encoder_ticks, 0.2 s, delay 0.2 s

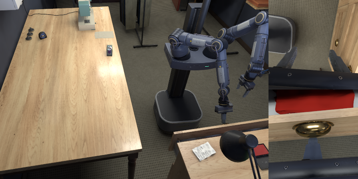R joints -41 88 -34 70 -13 6 47, 637 49 801, 57 4 -82, 7 -100 0, 0. L joints -5 40 -7 101 -24 41 112, 475 211 929, 0 0 -100, 100 7 0, 76. Torso joints 589. Base. Camera 1423 -730 1980, -70 11 -71, 12 99 4
1583,3048,1665,2845,1901,2120,2580,0,1992,2507,1967,3197,1771,2519,3322,76,589,0,0,2048

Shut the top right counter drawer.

1650,3120,1645,2655,1902,2161,2571,0,1993,2508,1967,3196,1772,2519,3322,76,589,0,0,2048
